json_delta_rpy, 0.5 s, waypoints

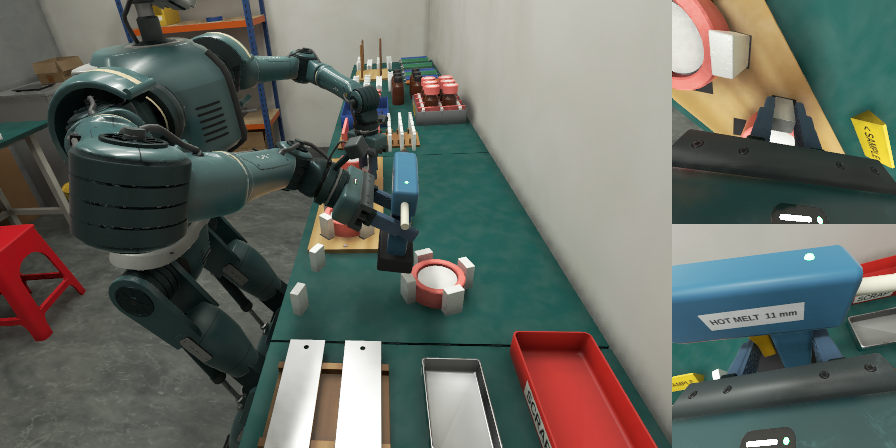R 476 -203 177, 87 -1 -49, -1 -100 0, 57. L 398 269 44, 1 -1 -100, 71 -71 2, 25. Base. Camera 438 -745 513, -12 84 -52, 99 9 -8

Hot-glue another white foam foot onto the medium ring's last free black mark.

{"right": {"position": {"x": -0.7, "y": 0.0, "z": 1.0}, "rotation": {"roll": 0.1, "pitch": -0.2, "yaw": 0.0}, "grip": 0.50}, "left": {"position": {"x": -1.0, "y": -0.4, "z": 0.4}, "grip": 0.41}}
